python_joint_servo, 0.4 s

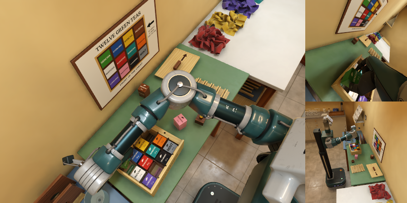R joints 103 -7 -101 78 89 -115 154, 497 111 157, 1 0 -100, 28 -96 1, 25, tips 15 19 124, 15 73 125, 7 45 63, -10 42 56, -22 42 51. Torso joints 624. Base. Camera 220 189 887, 36 -39 -85, -82 -57 -9
arm.servo_j([1.798, -0.122, -1.755, 1.355, 1.560, -2.010, 2.685])
arm.gripper.move(0.025)
arm.move_thumb(0.015, 0.019, 0.124)
arm.move_index(0.015, 0.073, 0.125)
arm.move_middle(0.007, 0.045, 0.063)
arm.move_ring(-0.010, 0.042, 0.056)
arm.move_little(-0.022, 0.042, 0.051)
torso.move(0.624)
base.move(0.000, 0.000, 0.000)

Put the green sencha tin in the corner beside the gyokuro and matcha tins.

arm.servo_j([1.837, -0.173, -1.826, 1.260, 1.770, -2.010, 2.892])
arm.gripper.move(0.009)
arm.move_thumb(0.016, 0.031, 0.122)
arm.move_index(0.016, 0.062, 0.123)
arm.move_little(-0.021, 0.041, 0.051)
torso.move(0.626)
